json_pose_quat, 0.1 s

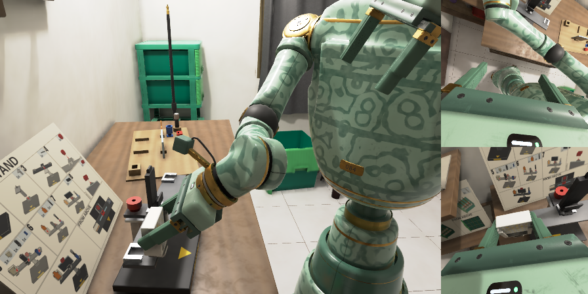R 631 -82 979, 58 -55 -60, -67 -74 3, 60. L 336 84 1230, 21 -38 -90, -55 -81 21, 110. Base. Camera 801 314 1302, -57 -72 -39, -78 62 0
{"right": {"position": [0.631, -0.082, 0.979], "rotation": [0.171, 0.838, -0.315, 0.411], "gripper": 0.060}, "left": {"position": [0.336, 0.084, 1.230], "rotation": [0.159, 0.938, -0.266, 0.158], "gripper": 0.110}, "base": [0.000, 0.000, 0.000]}

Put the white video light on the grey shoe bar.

{"right": {"position": [0.632, -0.083, 0.978], "rotation": [0.172, 0.838, -0.315, 0.411], "gripper": 0.050}, "left": {"rotation": [0.160, 0.937, -0.266, 0.158]}}
